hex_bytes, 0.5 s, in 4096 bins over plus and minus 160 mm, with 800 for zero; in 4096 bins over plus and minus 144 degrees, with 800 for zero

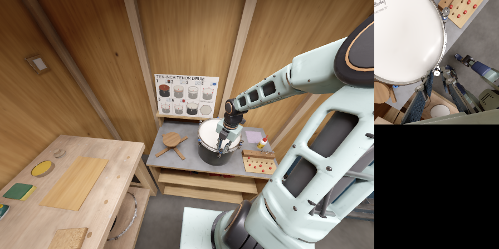R 188 570 381, 0 100 0, 72 0 -69, 23. Base. Camera 809, 0 71 70, 100 0 0

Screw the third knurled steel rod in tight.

8008027FA7FE8006F5F1A800800800
